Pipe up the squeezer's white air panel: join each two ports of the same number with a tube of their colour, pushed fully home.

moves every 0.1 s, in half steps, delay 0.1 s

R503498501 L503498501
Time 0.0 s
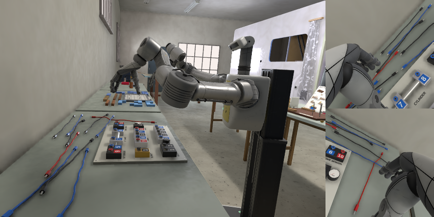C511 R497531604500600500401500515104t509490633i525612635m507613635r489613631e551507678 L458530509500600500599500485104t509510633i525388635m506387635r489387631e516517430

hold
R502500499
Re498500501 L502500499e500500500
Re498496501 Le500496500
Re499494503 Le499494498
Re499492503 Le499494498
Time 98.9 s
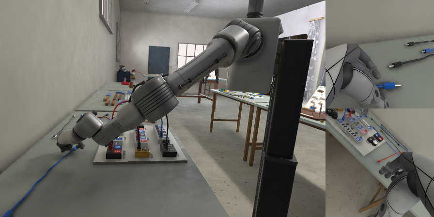C511 R590523644500600500407500463104t509490633i525612635m507613635r489613631e674431612 L405593477498578562600500504012t516469622i518429624m507453580r489457571e496521396

L494510496498520501500
L496512497498516501500
L497512499500512500500t500498500i500502500
L500512500t500499500i500501500
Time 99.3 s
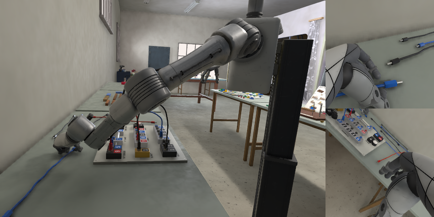C511 R589523644500600500407500463104t509490633i525612635m507613635r489613631e674431612 L404596476505579561600500491012t516469622i518429624m507453580r489457571e491516399

L500508500500502500500t501493498i501507497m500500499r500500499
L502506499t500499500i500501500m500500501r500500501
Lt500497499i500503499m500501500r500499500
Lt500490498i501509497m500500498r500500498
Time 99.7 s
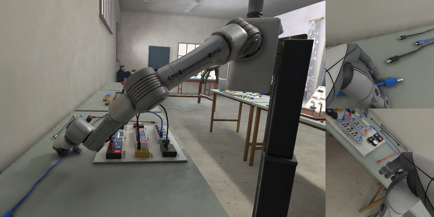C511 R590523644500600500407500463104t509490633i525612635m507613635r489613631e674431612 L404597477507579561599500489006t517465621i518433623m507453580r489457571e490516401

Lt501482494i503517492m500500496r500500497
Lt502479492i504520489m500500496r500500497
Lt501484494i503515493m500500497r500500497
Lt500490497i502510496m500500497r500500497
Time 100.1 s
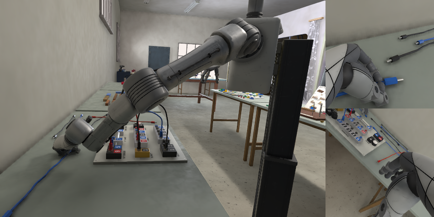C511 R589523644500600500407500463104t509490633i525612635m507613635r489613631e674431612 L403598477507579561599500489000t519457619i520440620m507453576r489456568e490516402

Lt500495499i501506499m500500497r500500497
Lt500493499i501507498m500500497r500499497
Lt500492498i501508497m500500497r500499497
Lt501489496i502511495m500500497r500499497
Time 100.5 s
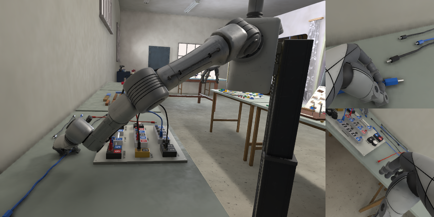C511 R590523644500600500407500463104t509490633i525612635m507613635r489613631e674431612 L403598477507579561599500489000t518457621i520441622m507453572r489456564e490516401

Lt501486494i503514493m500500497r500499497
L502498499t501483493i503517491m500499498
L503480501498502501500t502480491i504519489m500499498r500499498
L505456506492502502500t502480491i504518489m500499499r500499499
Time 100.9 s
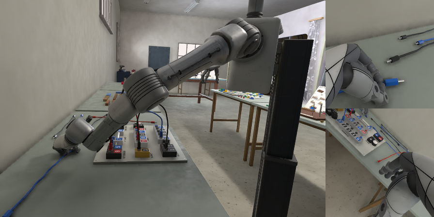C511 R589523644500600500407500463104t509490633i525612635m507613635r489613631e674431612 L404597477507579561599500489000t518457621i520441622m507452569r489454561e490516401

L512438519479504504500t502484493i503516491m500499499
L523432536467506506500t502481491i504518489
L529438553454508507500t502479490i504520488e443392529
L534450563448510508500t503477488i505521486
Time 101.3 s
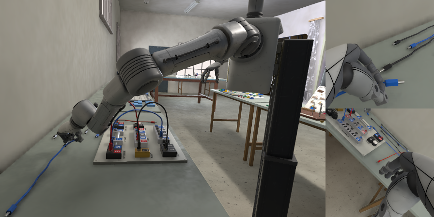C511 R590522644500600500407500463104t509490633i525612635m507613635r489613631e674431612 L407585482505589546599501486000t519457622i519441623m507451567r489454560e485503398

L540454570445512510500t503477488
L546454573443516511500t503477488i505522486
L552452577445520515500t503477488
L558450580446522516500t503477488e461444609
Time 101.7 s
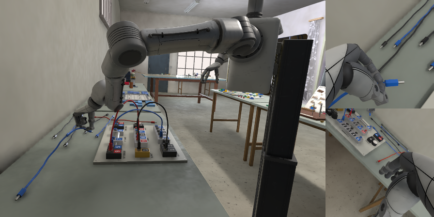C511 R589523644500600500407500463104t509490633i525612635m507613635r489613631e674431612 L415576496499600507597503476000t519457622i519441623m507451567r489454560e474485412

L565448584447522520500t503477488e467450617
Re497500504 L567448585450524521500t503477488e476456622
L567454585451524523500t503477488e486468628
L562458583453524526500t503477488e495474637
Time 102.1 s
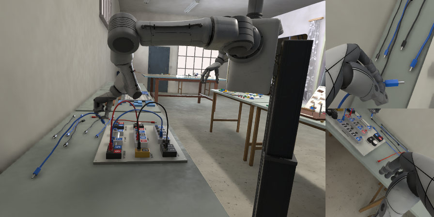C511 R590522644500600500407500463104t509490633i525612635m507613635r489613631e674431611 L428565512482595473591505459000t518457622i519442623m507451567r489454560e468475434

L553472574455522527500t503477488
L544484565458518528500t503477488
L530506550462514526500t503477488
L519522537467512523500t503477488e524530596
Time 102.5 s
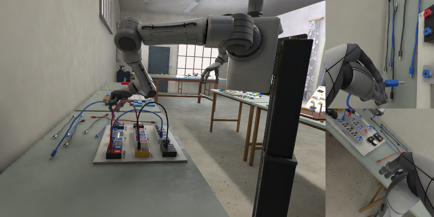C511 R590523644500600500407500463104t509490633i525612635m507613635r489613631e674430612 L437560526459576449582507444000t519457622i519442623m507451567r489454560e468472461

L513538525478508518500t502481491i504518489e524534573
L508544516488504511500t501485493i503515492
L505540506494502505500t501490496i502510495m500500499r500499499
L504532498t501490496
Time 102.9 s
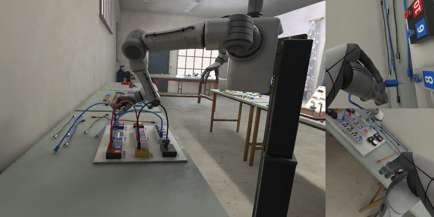C511 R590523644500600500407500463104t509490633i525612635m507613635r489613631e674431612 L439568531448562441579507439000t518457622i519442623m507451567r489453560e473479477

L501516497t501489496
Lt501489496m500500501r500500501
Lt501489495
Lt501489495i502511494
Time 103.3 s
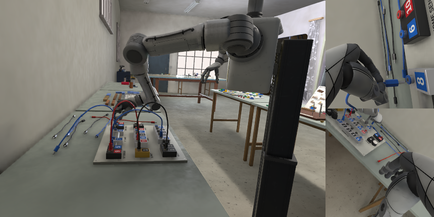C511 R590523644500600500407500463104t509490633i525612635m507613635r489613631e674431612 L439571531448561441578507438000t518457622i520441623m507451567r489453560e474483478

L503498496501500502500t501489495
L503502496507500505500t501489495
L505506497513500507500t501489495
L504506498512500505500t501489495
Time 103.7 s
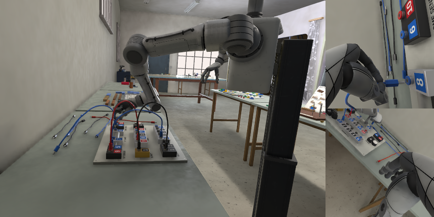C511 R590523644500600500407500463104t509490633i525612635m507613635r489613631e674431612 L439572532446562443578511439000t518457622i519441623m507451568r489453560e474484478

L501504497t501489495
L501504497t501489495
L501504497t501489495
L501506497t501489495
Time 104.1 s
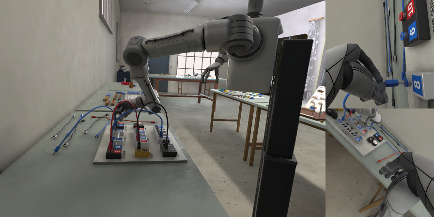C511 R590523644500600500407500463104t509490633i525612635m507613635r489613631e674431612 L439573532445563445578515439000t518457622i519441623m507451568r489453560e474486477

L503506496t501489495
Lt501489495
L501500497t501489495
Lt501489495
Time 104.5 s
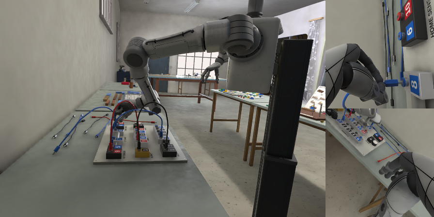C511 R590523644500600500407500463104t509490633i525612635m507613635r489613631e674431612 L439574532445563445578515439000t518457622i519441623m507451568r489453560e474487477

Lt501489495
Lt501489495
Lt501489495
L501500497t501489495
L501506497t501489495
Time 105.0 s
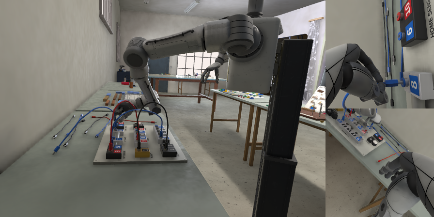C511 R590523644500600500407500463104t509490633i525612635m507613635r489613631e674431612 L439574532445563445578515439000t518457622i519441623m507451568r489453560e474487477

L501512497t501489495
L501514497t501487494i502513493r500501500
L501514497t501488495i502512494e505508511
L503516496t501485494i503514493
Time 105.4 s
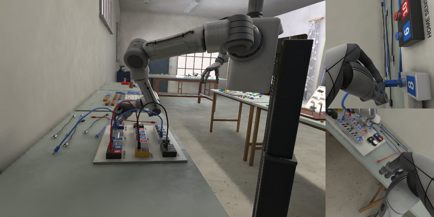C511 R590523644500600500407500463104t509490633i525612635m507613635r489613631e674431612 L439576532445563445578515439000t518457622i519441623m507451568r489453560e475489477

L501516497t502483492i504517490
L501510497t502480491i504519489
Lt502478489i504521487
Lt503476488i505523485
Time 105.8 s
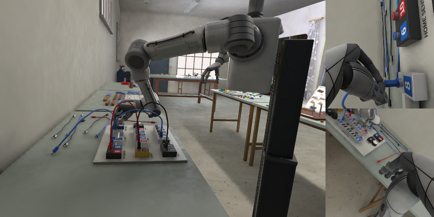C511 R590523644500600500407500463104t509490633i525612635m507613635r489613631e674431612 L439577532445563445578515439000t518457622i519442623m507451568r489454560e475489478

Lt503476488
L501508497t503476488
L501500497t503476488
L501494497t503478489i505521487
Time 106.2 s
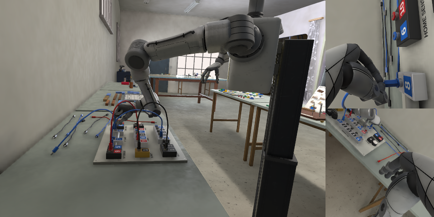C511 R590523644500600500407500463104t509490633i525612635m507613635r489613631e674431612 L439577532445563445578515439000t518457622i519442623m507451568r489454560e475489478

Lt501489494i503511493m500500502r500501504
Lt499504499i500496499m500501508r500503508
L503496496t498512500i498488500m500503510r500501508
Lt498513500i496486501m500502509r500501506
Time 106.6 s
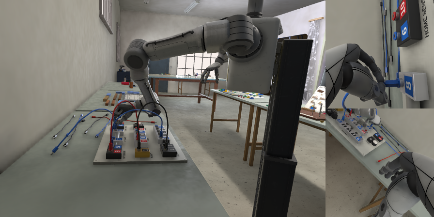C511 R589523644500600500407500463104t509490633i525612635m507613635r489613631e674431612 L439577532445564445578515439000t518458622i522442622m507452571r489455564e475489478

Li497490501m499500505r500501504
Lt500503500i499497500
Li500501500r500500501
L505492502
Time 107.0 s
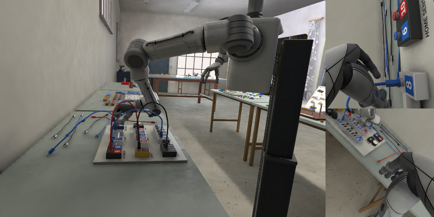C511 R590523644500600500407500463104t509490633i525612635m507613635r489613631e674431612 L439577532445563445578515439013t516470622i518428623m506453580r489457571e475489477

L518478513500502500500
L533460521497510499500
L547440521497524499500e492448502
L549428513496538497500e485424488
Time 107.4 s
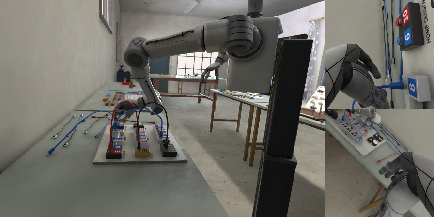C511 R589523644500600500407500463104t509490633i525612635m507613635r489613631e674431612 L443573535444563447576514437012t516469622i518429623m506453580r489456571e475486479

L542428494496554496500e477412460
L536436473494562492500e473416420
L526440453495566489500
L519442432494566488500
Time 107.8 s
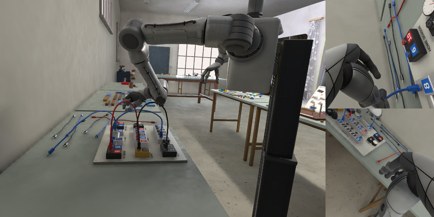C511 R590523644500600500407500463104t509490633i525612635m507613635r489613631e674431612 L452558536430564468548510413012t516469622i518429623m506453580r489456571e470468469

L519438405495564485500
L522434384495558482500e521408306
L524436369496548479500e547416295
L521440364495538478500e572436300
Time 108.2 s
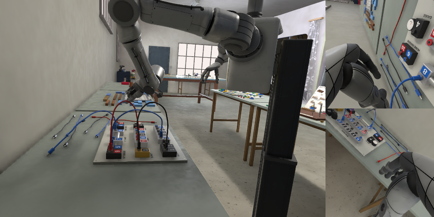C511 R589523644500600500407500463104t509490633i525612635m507613635r489613631e674431612 L456545519428570500504504400012t516469622i518429623m506453580r489456571e469449434

L518444363494530479500
L516448364495524480500
L516450364495520480500
L516452364495516480500
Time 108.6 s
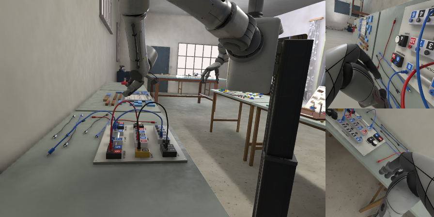C511 R590523644500600500407500463104t509490633i525612635m507613635r489613631e674431612 L461533492440579513480501402012t516469622i518429623m506453580r489456571e488439393

L517454366495512480500e630504385
L517458366492508479500e627524400
L518464363491502478500
L518470359490496476500
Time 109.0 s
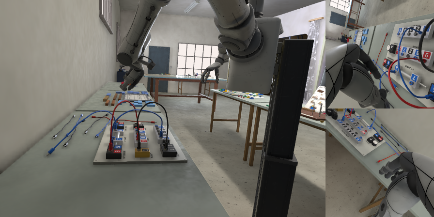C511 R590522644500600500407500463104t509490633i525612635m507613635r489613631e674431612 L465523464453587516470501405012t516469622i518429623m506453580r489456571e516440366

L524474360492488475500e607518455
L527480363491478473500
L532488363492468471500
L533498369494458467500
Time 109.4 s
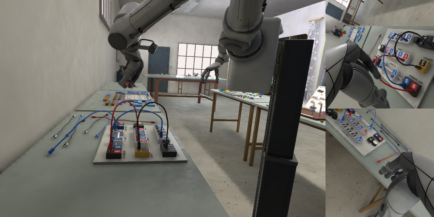C511 R589522644500600500407500463104t509490633i525612635m507613635r489613631e674431612 L470518434467594508478501403012t516469622i518429623m506453580r489456571e540445354

L532508381497452468500e577504488
L530514395499450471500e564504494
L527516417501454475500e553498498
L522516437501460479500e540494500
